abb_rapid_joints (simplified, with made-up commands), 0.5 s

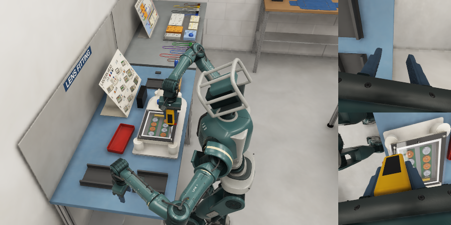R joints 135 19 -99 108 -48 85 -15, 316 -19 288, 0 -1 -100, 99 15 0, 42. L joints 125 78 -115 105 99 -97 23, 399 416 175, 1 -1 -100, 5 100 -1, 50. Torso joints 376. Base. Camera -33 1051 1364, 23 -70 -68, -95 -30 -2
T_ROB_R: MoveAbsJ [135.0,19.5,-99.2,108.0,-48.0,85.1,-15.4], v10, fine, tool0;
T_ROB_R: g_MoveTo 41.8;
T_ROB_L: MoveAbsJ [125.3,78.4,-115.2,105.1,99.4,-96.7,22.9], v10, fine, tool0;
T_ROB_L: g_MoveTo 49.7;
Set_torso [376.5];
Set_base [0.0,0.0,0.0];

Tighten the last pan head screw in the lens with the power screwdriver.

T_ROB_R: MoveAbsJ [134.1,19.6,-99.9,109.8,-49.1,83.5,-14.5], v30, fine, tool0;
T_ROB_R: g_MoveTo 31.8;
T_ROB_L: MoveAbsJ [125.3,78.5,-115.2,105.2,99.3,-96.7,22.9], v10, fine, tool0;
